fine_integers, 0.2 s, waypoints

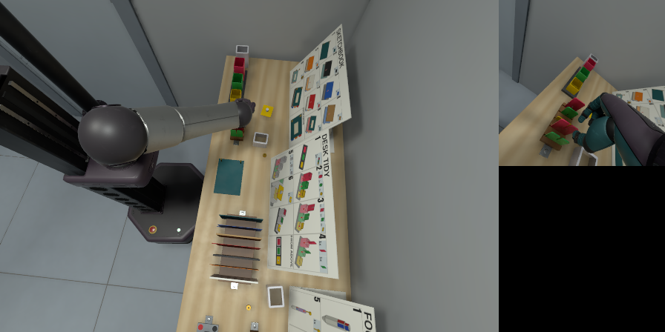R 450 172 115, 0 0 -100, 9 100 0, 8, tips 15 30 124, 16 63 125, 7 44 74, -10 40 66, -21 40 59. Base. Camera 481 -316 881, 1 36 -93, 100 1 1
45030,17213,11456,-1387,-31382,-13,784,1521,3049,12431,1551,6313,12501,667,4352,7432,-1025,4022,6607,-2113,3951,5946,0,0,0

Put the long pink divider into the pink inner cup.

45053,17183,11391,-1372,-31379,6,724,1521,3149,12431,1542,6343,12503,664,4352,7423,-1037,4041,6604,-2083,3951,5947,-5,8,0
